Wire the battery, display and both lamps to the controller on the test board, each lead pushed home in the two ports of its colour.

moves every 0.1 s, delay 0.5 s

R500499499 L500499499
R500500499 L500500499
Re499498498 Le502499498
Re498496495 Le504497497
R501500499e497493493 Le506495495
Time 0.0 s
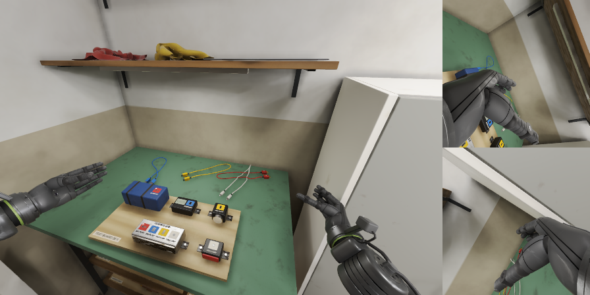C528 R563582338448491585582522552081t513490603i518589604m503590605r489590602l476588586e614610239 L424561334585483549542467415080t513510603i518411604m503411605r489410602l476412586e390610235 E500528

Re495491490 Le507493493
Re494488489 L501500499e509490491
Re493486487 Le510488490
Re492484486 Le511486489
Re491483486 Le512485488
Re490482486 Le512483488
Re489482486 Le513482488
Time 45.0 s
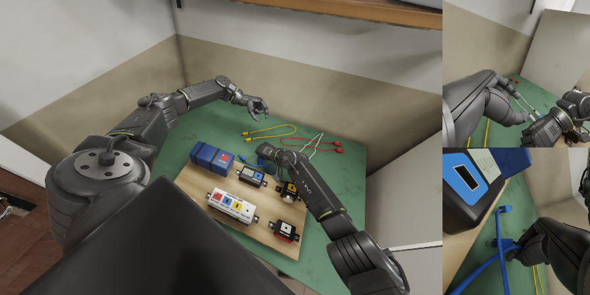C554 R546657354510590541420483557000t508543599i518523596m505538552r492536547l482535543e572602253 L541615371540550423410509458015t513480605i513441605m505464562r492466555l482467549e457580339 E540553

Ri499505503
Rt504498501i500501500
Rt504501500i501497498
Rt505504499i501495497
Rt506508497i501497498
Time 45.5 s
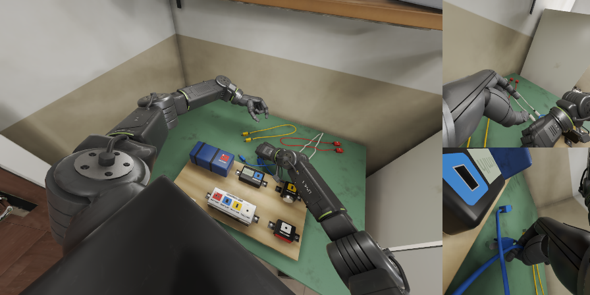C554 R546657354510590541420483557000t510545599i517525597m505538553r492536547l482535543e572602253 L541615371540550423410509458015t513480605i513441605m505464562r492466555l482467549e457580339 E540553

Rt507511495i501495496m500500501
Rt507512494i502492494
Rt507512494i502493495
hold
hold
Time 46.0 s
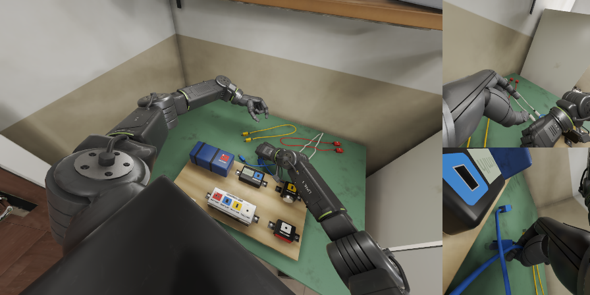C554 R546657354510590541420483557000t508542600i518524597m505538552r492536547l482535543e572602253 L541615371540550423410509458015t513480605i513441605m505464562r492466555l482467549e457580339 E540553

Rt506508496m500499500
Rt504505498i501495496
Rt503500500i500501500m500499501r500500501l500500501
Rt500486504i497519507m500499504l501498502
Rt503473506i495535510m500498507r500497505l501497505
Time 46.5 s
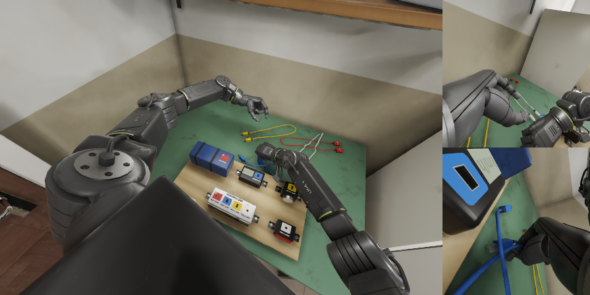C554 R546657354510590541420483557000t509547598i517524597m506539553r492536547l482535543e572602253 L541615371540550423410509458015t513480605i513441605m505464562r492466555l482467549e457580339 E540553

Rt503471506i495537509m500499507r500498504l500499504
Rt505475504i496531506m500500506l500500503
Rt503488501i499517501m500500502r500500502l500500501
Rt502493500i499509499m500500502l501499502
Rt503494501i500506500m500499502r500500502l500500501
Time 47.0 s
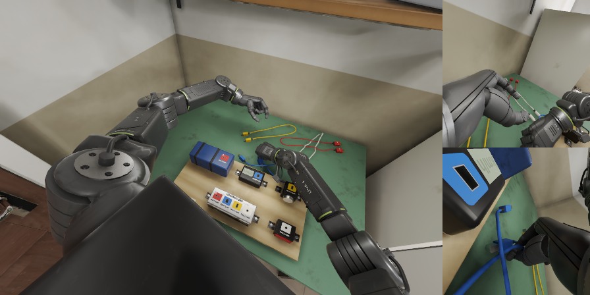C554 R546657354510590541420483557000t508541600i517529598m505538555r492536548l482534544e572602253 L541615371540550423410509458015t513480605i513441605m505464562r492466555l482467549e457580339 E540553

Rt503494501l500500501
Rt503494501r500500502l500500501
Rt503494501i499500500
Rt503494501i500499500
Rt503493501i500498500m499500500
